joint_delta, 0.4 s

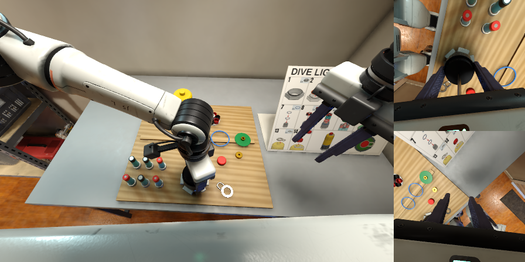R joints 86 69 -63 135 -74 107 -51, 301 -265 1025, 0 0 -100, -87 -50 0, 49. L joints 98 10 -109 117 -91 71 -143, 300 -1 869, 0 0 -100, 93 36 0, 76. Torso joints 366. Base. Head -2 55. Camera 142 -3 1324, 57 -2 -82, -4 -100 0

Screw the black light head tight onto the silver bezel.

L499500500500499501398510 B500500500 E501500
